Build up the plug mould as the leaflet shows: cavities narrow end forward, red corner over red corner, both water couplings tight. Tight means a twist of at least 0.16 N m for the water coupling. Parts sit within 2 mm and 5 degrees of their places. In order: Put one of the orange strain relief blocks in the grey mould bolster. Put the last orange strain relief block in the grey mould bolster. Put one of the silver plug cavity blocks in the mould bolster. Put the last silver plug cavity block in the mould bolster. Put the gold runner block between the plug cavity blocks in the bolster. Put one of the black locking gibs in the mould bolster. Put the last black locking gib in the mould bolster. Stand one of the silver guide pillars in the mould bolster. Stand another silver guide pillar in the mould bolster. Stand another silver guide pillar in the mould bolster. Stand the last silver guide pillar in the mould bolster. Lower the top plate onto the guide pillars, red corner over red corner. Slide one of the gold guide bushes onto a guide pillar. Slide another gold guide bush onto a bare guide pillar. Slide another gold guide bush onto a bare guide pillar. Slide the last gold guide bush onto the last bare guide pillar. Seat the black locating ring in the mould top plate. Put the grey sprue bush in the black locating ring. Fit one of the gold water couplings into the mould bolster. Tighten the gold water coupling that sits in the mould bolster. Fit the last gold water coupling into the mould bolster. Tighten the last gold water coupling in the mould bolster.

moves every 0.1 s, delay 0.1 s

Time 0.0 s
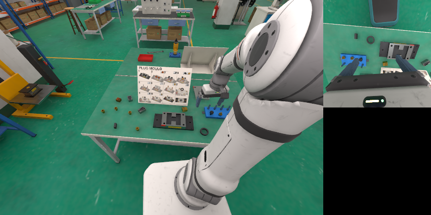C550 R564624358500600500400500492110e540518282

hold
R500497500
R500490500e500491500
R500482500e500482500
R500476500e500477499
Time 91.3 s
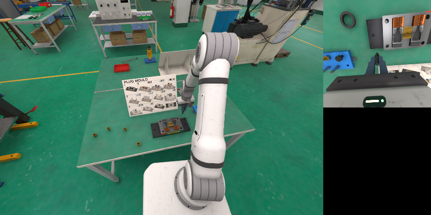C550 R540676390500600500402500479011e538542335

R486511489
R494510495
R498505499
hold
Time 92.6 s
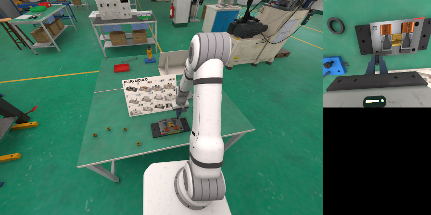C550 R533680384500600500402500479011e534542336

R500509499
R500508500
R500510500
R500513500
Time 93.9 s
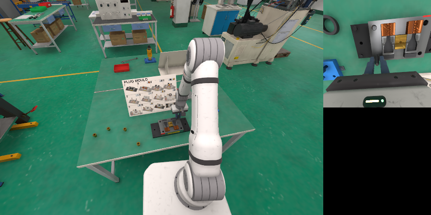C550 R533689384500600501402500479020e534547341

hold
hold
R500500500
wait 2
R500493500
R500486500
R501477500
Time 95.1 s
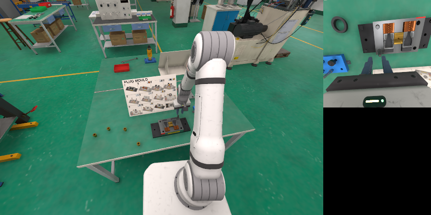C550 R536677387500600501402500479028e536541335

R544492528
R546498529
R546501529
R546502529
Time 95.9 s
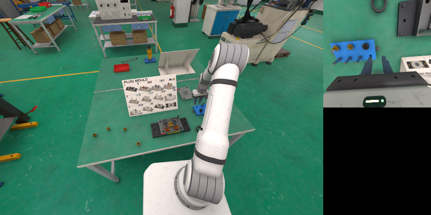C550 R573676410499600500402500479028e555552343

R538511524
R530514519
R520516513
R510514507
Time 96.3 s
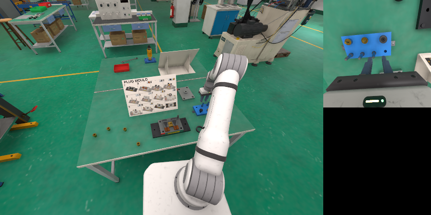C550 R588680419500600499402500479028e563563350

R504510503
R502505501
hold
R500500499
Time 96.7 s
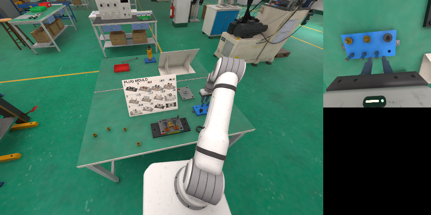C550 R590684421500600500402500479028e565567352

hold
hold
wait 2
R500504501
R500509501
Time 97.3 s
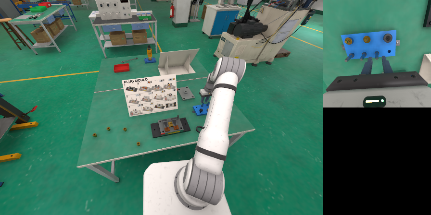C550 R590684420500600500402500479028e565567352

R500516501
R500519500
R500516499
R500510500
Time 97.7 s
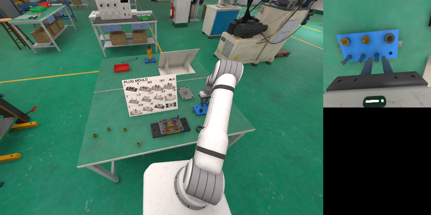C550 R590691421500600500402500479028e566571354

R500504500
R500501500
hold
R500500499501500500472
hold
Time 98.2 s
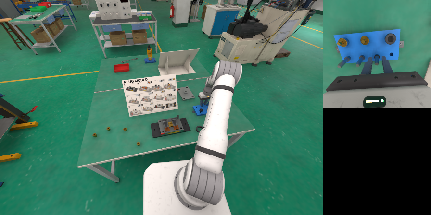C550 R590693421500600500402500479028e566573355

R500499500
hold
hold
hold
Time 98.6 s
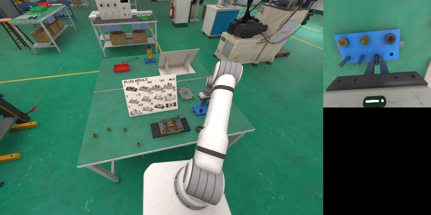C550 R590693421500600501402500479012e566572354

hold
hold
R500493500
R499484499
R496474494
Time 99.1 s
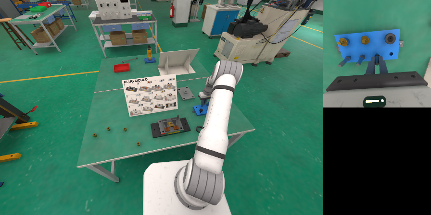C550 R590691421500600501402500479011e566572354

R490469487
R479471477
R469477467
R463484460
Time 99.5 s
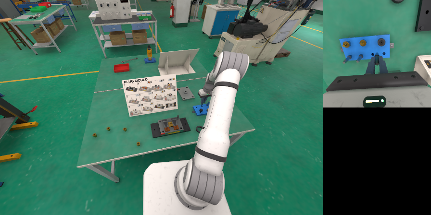C550 R583680414500600501402501479011e563561348

R462488458
R461492457
R461494457
R461495458
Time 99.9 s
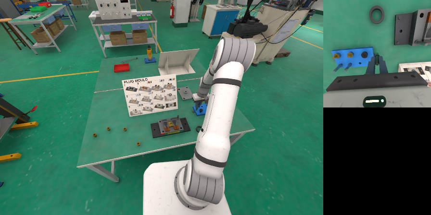C550 R568675397501600501402501479011e554547339

R462495458
R462495458
R461497458500500501500
R463501460
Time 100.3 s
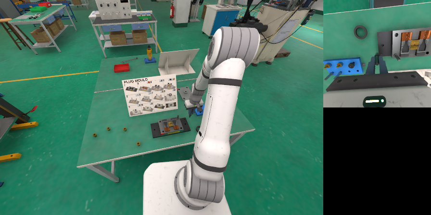C550 R552673379501600501402501479011e545537329

R466505463
R473511471
R481515479
R490515488
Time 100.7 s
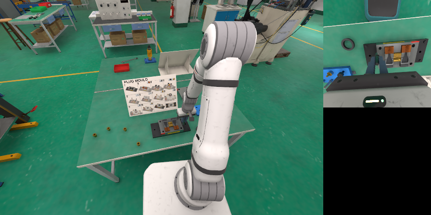C550 R539676365500600501402501479011e538533324

R496511495
R499506499
hold
hold
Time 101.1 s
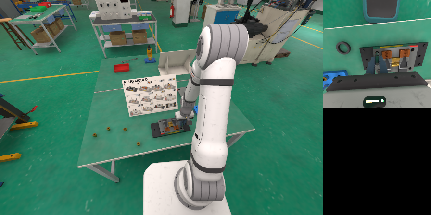C550 R537681363500600501402500479011e537535327

R500499500
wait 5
R500503500
R500507499
R500508500
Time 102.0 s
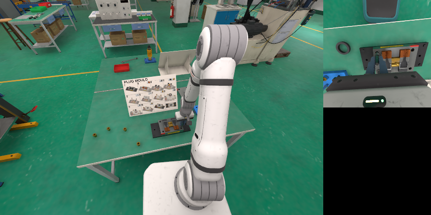C550 R537681363500600501402500479011e537536328

R500508500
R500510500
R500513499
R500512500
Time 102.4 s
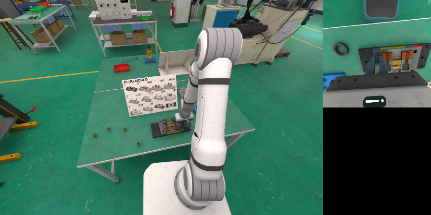C550 R537685363500600501402500479011e537538331

R500508500
R500504500
hold
hold
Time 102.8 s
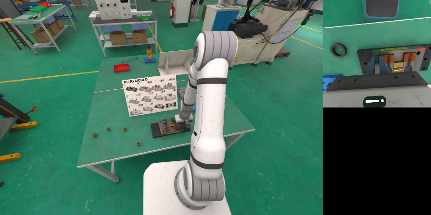C550 R537688363500600501402500479011e537541335

R500500500500500500510
hold
hold
hold
hold
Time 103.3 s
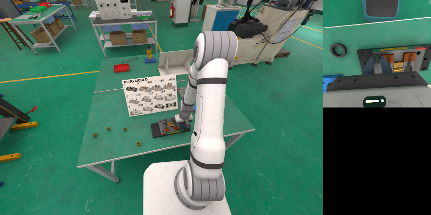C550 R537689363500600501402500479021e537541335

hold
R500494500
R500486500500500500507
R500477500
R503472501
R512471510
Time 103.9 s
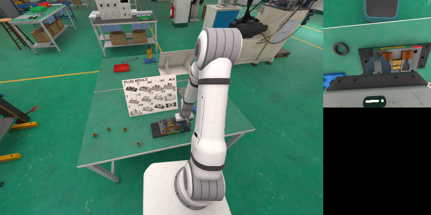C550 R537683363500600501402500479021e537537330

R522474520
R531481529
R537488535
R540495537
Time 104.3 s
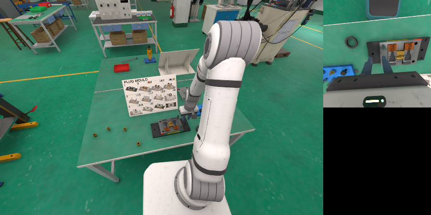C550 R545673370500600501402500479028e541533324

R540499537
R540500537
R540501537
R540502536
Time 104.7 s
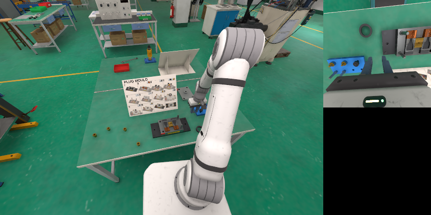C550 R561672386499600501402499479028e550539330

R540502536
R540502537
R540502537
R540505537
